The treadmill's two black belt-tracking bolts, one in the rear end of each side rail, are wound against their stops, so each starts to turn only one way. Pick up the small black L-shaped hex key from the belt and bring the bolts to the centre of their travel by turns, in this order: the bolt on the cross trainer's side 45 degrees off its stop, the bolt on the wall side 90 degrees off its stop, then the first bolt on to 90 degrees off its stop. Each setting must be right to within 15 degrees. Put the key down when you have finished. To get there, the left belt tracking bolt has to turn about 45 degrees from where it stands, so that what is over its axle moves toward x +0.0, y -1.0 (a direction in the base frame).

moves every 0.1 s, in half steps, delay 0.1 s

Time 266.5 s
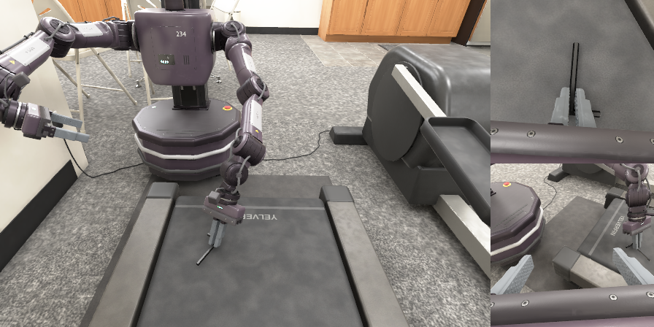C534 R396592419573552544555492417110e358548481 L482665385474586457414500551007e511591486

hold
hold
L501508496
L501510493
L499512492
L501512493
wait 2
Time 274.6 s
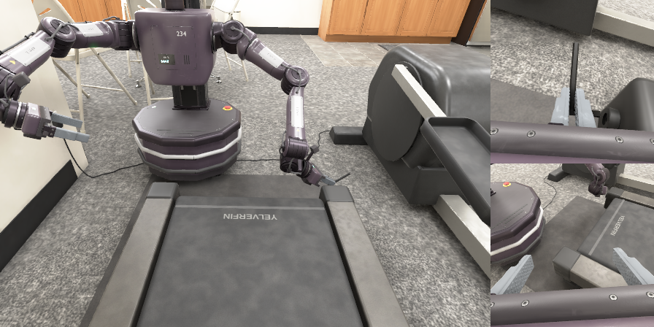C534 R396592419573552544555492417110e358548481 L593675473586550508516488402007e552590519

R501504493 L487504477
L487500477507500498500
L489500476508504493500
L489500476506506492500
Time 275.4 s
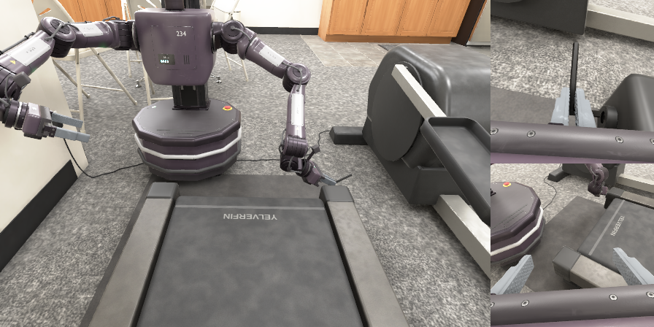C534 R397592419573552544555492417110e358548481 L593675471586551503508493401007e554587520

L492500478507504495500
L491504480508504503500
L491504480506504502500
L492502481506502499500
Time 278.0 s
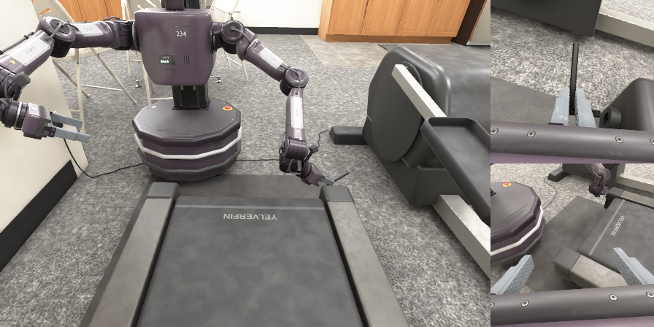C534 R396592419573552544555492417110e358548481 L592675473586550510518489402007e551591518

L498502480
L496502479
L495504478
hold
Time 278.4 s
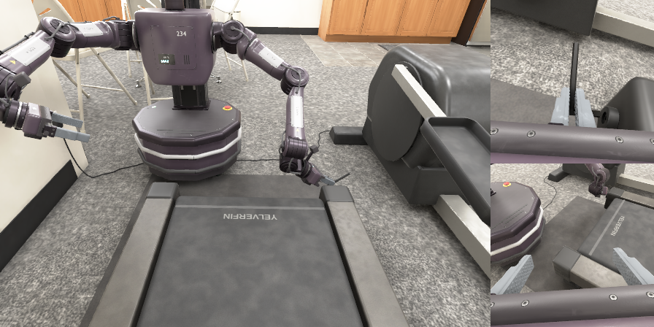C534 R396592419573552544555492417110e358548481 L592675472586550508516488402007e552590519

R499504492 L492504478
L489504478
L488504480
hold
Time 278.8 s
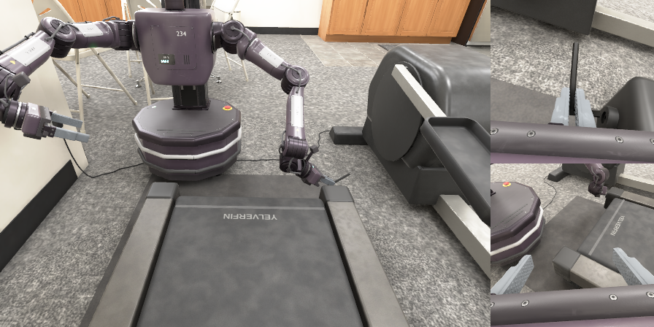C534 R396592419573552544555492417110e358548481 L592675472586550507516487402007e552590519

L488502480504494498500
L489504478
L492506478
R501504493 L491504480507498498500
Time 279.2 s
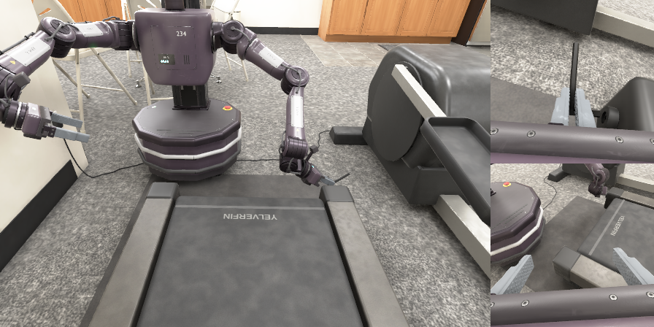C534 R396592419573552544555492417110e358548481 L592676472586550507516487402007e552590519

L491502480508500496500
L492502478508502493500
L490502477509504492500
L490504477512506502500
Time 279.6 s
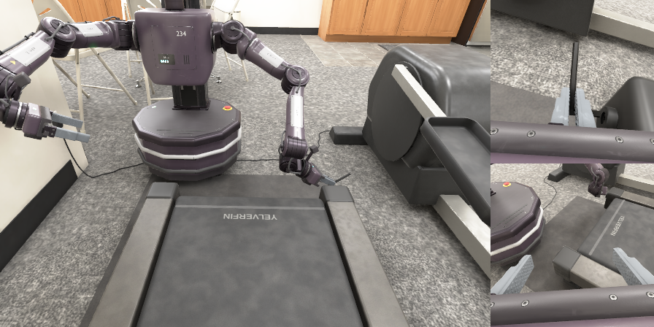C534 R397592419573552544555492417110e358548481 L593675472587549506513488402007e552590519

R496504492 L493506477514508508500
L495504478510508500500
L493500479509504489500
L493502479509504495500
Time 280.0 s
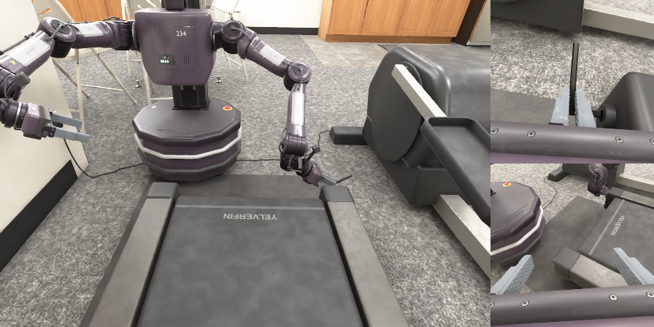C534 R396592419573552544555492417110e358548481 L594675471587550501505493400007e554587521

L493506479510504503500
L492504481509504502500
L494504482507502498500
hold
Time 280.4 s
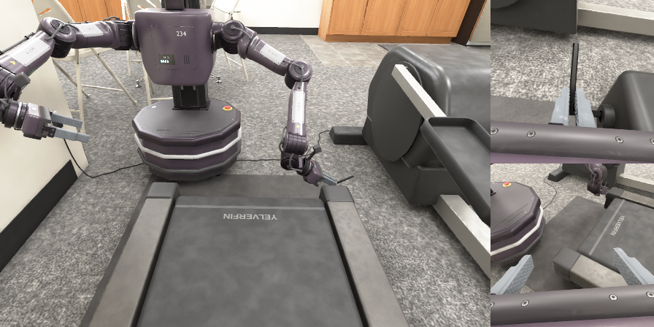C534 R396592419573552544555492417110e358548481 L594674470587550499500497400007e555585521

hold
L492504488
L491504493
L493504499
L492504504
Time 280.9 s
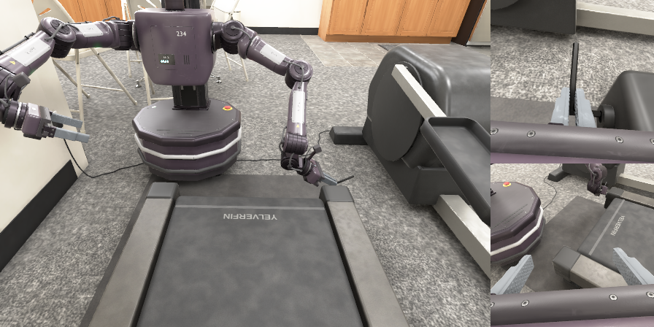C534 R396592419573552544555492417110e358548481 L594674470587550498499497400007e555585521

L493506509500494497500
L497506513496488499500
L500506516492482501500
L499506517490480500500
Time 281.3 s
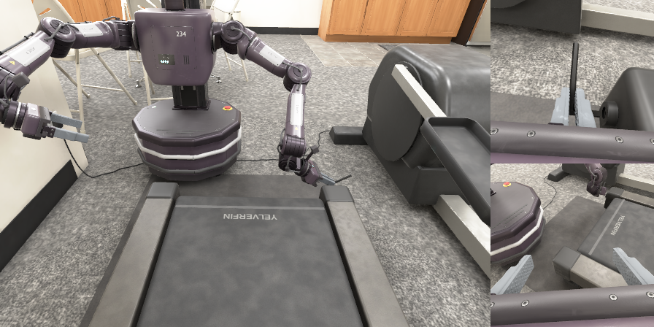C534 R396592419573552544555492417110e358548481 L593675472587549502505496400007e554588520

L497508513491482498500
L498506506493486499500
R498504493 L497504495
R498504493 L498502486
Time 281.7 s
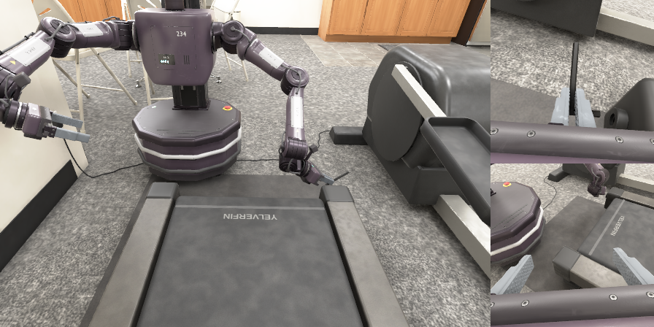C534 R396592419573552544555492417110e358548481 L592676475586550511518489402007e552591520

L500502487498500499500
hold
hold
L500504490
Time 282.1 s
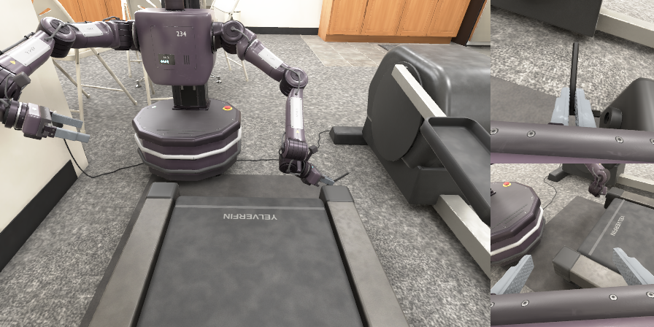C534 R396592419573552544555492417110e358548481 L592675473586550511519488402007e551591519

L501504483502500501500
L499504482
L499504482
L498504480
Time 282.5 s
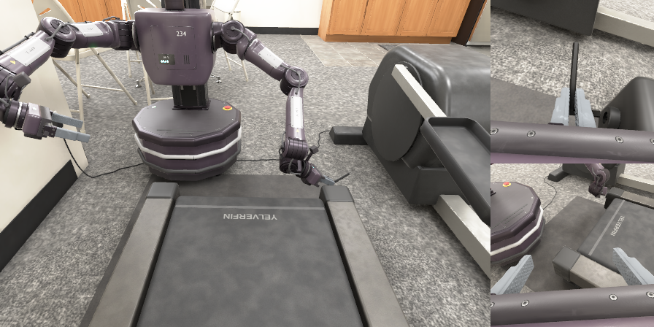C534 R397592419573552544555492417110e358548481 L592676473586550509517488402007e552591519

hold
L495504481
L492504481
hold
L489504481
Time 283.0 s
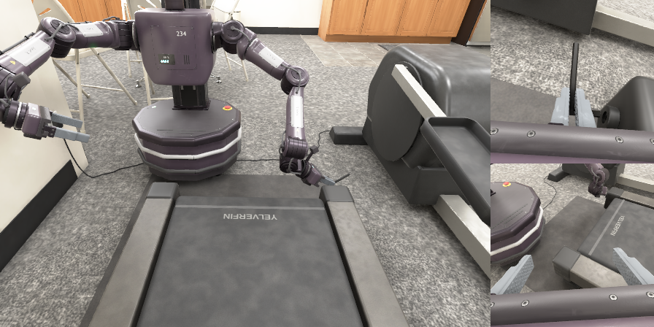C534 R396592419573552544555492417110e358548481 L592676472586550508516487402007e552590519

hold
L489502481
L491504480
L492506481504496498500
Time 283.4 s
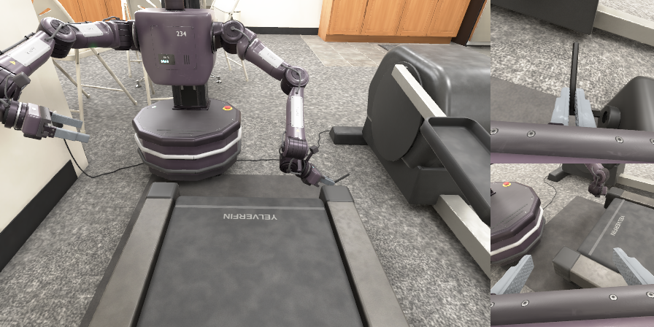C534 R396592419573552544555492417110e358548481 L592676472586551508517487402007e552591519

L494504482506498499500
L492502481508500499500
L493502479508502493500
L492502478509506492500
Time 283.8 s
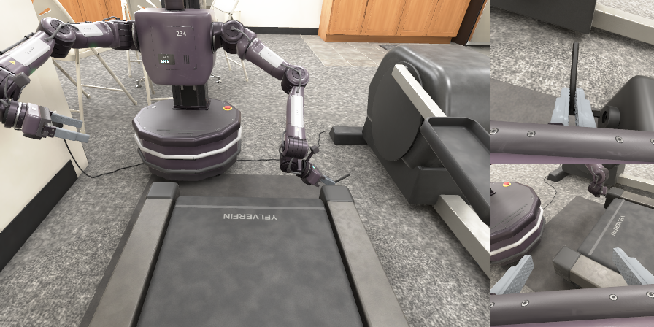C534 R396592419573552544555492417110e358548481 L593676472586550507514489402007e552590519

L493504479510508500500
L493506479511508509500
L496502479510506500500
L495500481507504491500
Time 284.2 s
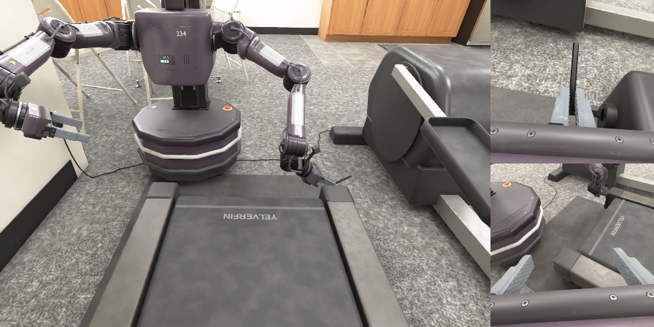C534 R396592419573552544555492417110e358548481 L593675471586551503507493401007e554588520

L497502482509504495500
L495504483510504503500
L495504483509504502500
L497504485507502498500
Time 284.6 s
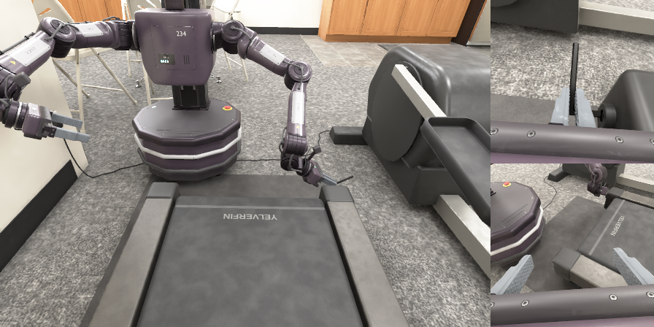C534 R396592419573552544555492417110e358548481 L594675470586551499501497400007e555586521

hold
L494504485
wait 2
L495504491
L494504495
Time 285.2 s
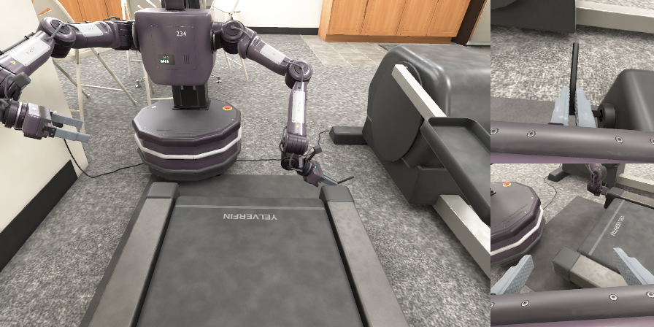C534 R396592419573552544555492417110e358548481 L594675470586550498499498400007e556585521

L494504501
L494504508
R498502493 L494506511500494497500
R499502494 L499504514494488498500
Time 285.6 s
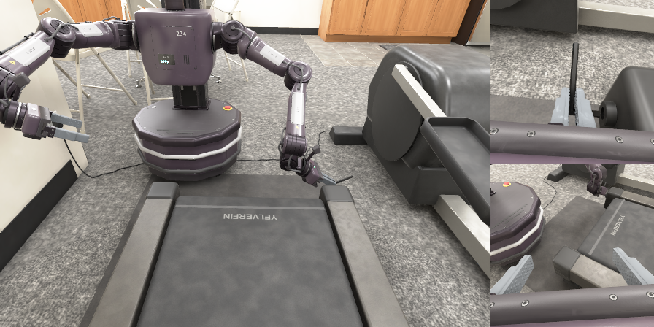C534 R396592419573552544555492417110e358548481 L593675471587550500501499400007e555586521

L499504514490482500500
L498504516489480501500
L496504512490484500500
R498504493 L498504506493488499500
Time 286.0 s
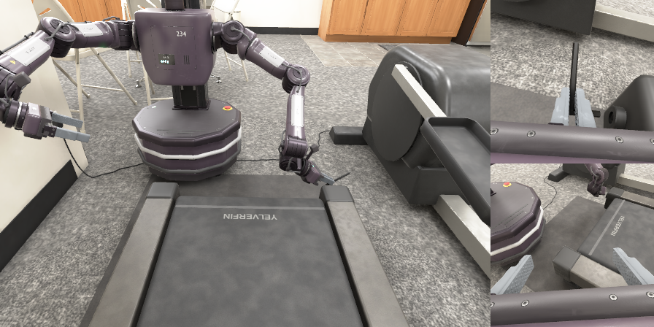C534 R397592419573552544555492417110e358548481 L593675475586550508514491401007e553589521

R496504492 L498504493
L498502486500498500500
L499502489
R499504494
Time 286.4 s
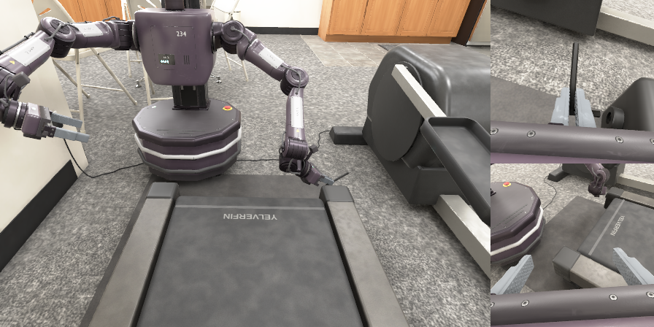C534 R396592419573552544555492417110e358548481 L592675474586550511518489402007e552591519

hold
hold
L502502491498498499500
L501502483
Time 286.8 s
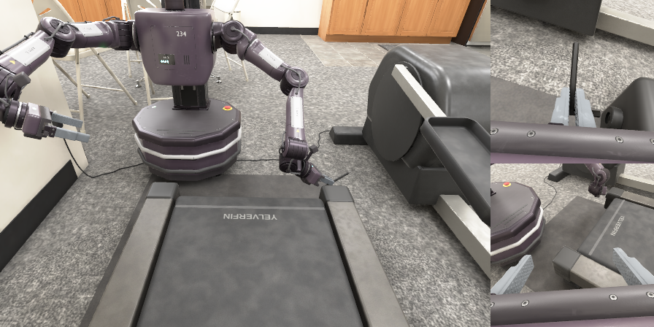C534 R396592419573552544555492417110e358548481 L592675474586550510518489402007e551591519

L500504484
L498504483
L498502483
L497502482
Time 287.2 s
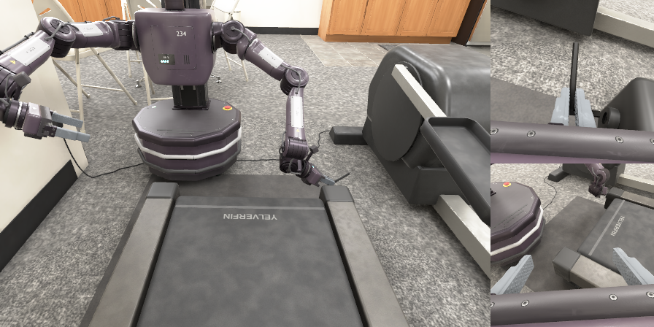C534 R397592419573552544555492417110e358548481 L592675473586550509517488402007e552591519

L495504481
L494504482
L491504483
L491504483
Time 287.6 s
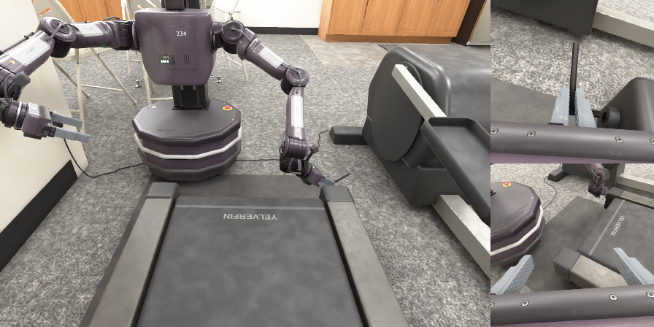C534 R396592419573552544555492417110e358548481 L593676472586550508516487402007e552590520

L488504483
hold
L491504483504496498500
L492506481
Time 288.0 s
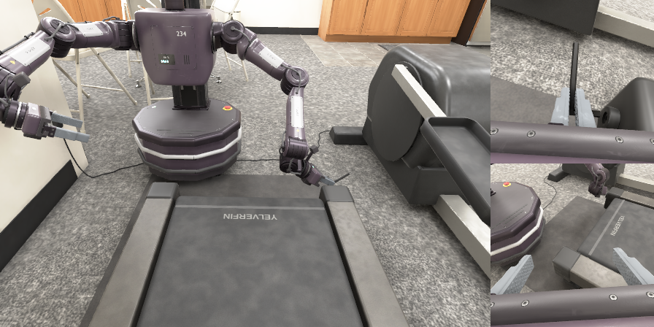C534 R396592419573552544555492417110e358548481 L592676473586551508517487402007e552591519

R501504493 L492504484507498498500
L492502484508500496500
L492502481508504493500
R498504493 L493502479509506492500
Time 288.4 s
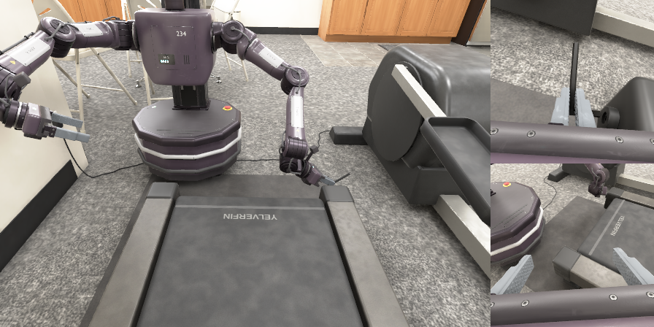C534 R396592419573552544555492417110e358548481 L593675472587549507515488402007e552590519

L495504481512508502500
L497506482513508510500
L497504482510506500500
L497500482507506491500
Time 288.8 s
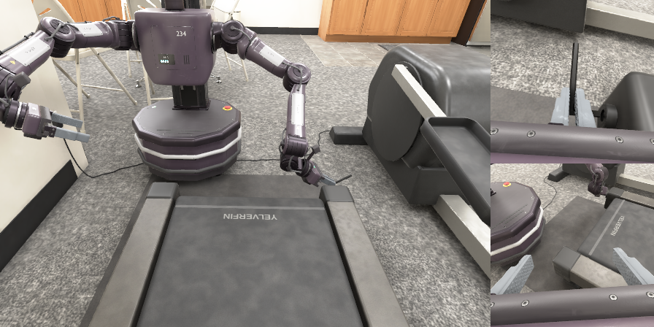C534 R396592419573552544555492417110e357548481 L593675471586551503507493400007e554588520

L495502483508504496500
L495506483509504502500
L497506485509504502500
L496504486507502498500
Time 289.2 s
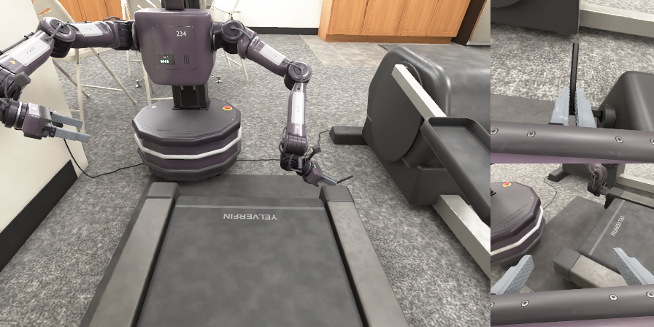C534 R396592419573552544555492417110e358548481 L594674470587550499501496400007e555586521

hold
hold
L493504492504498498500
L495504496
L495506503
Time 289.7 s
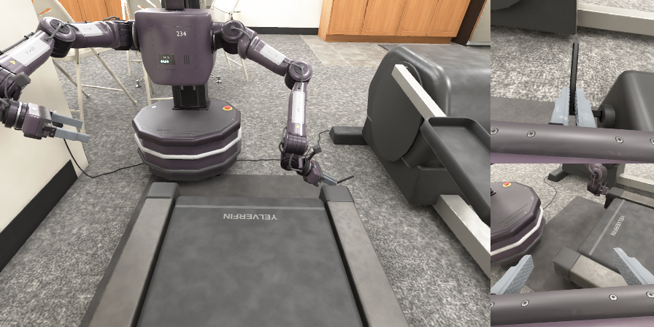C534 R396592419573552544555492417110e357548481 L594674470587550499500498400007e555586521

L494506508
L497504513498494499500
L500504516493488499500
L499504514493482499500e497504498
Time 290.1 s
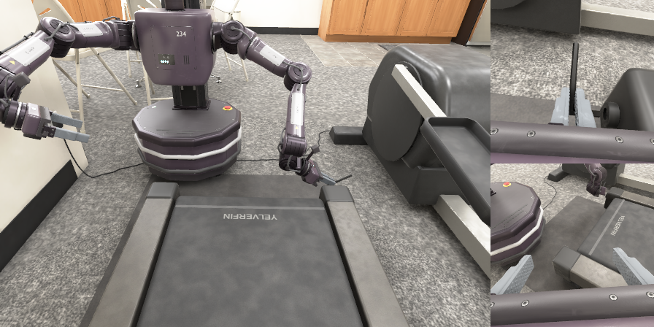C534 R396592419573552544555492417110e357548481 L593675472587549502504497400007e555587521

R498504493 L496504515490480500500e494506495
L495506509490482500500
L498506506493486499500
L497504495
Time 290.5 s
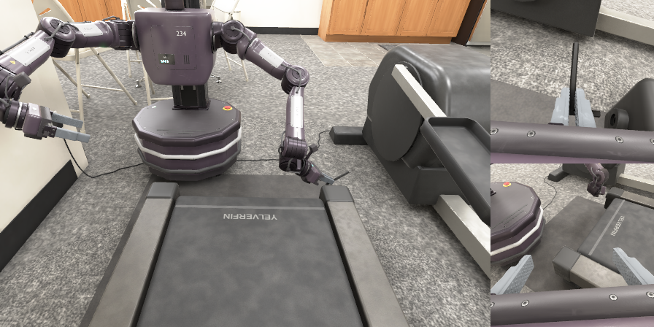C534 R397592419573552544555492417110e358548481 L592675475586550510517490402007e552590519

L500502487
L500502490
hold
hold
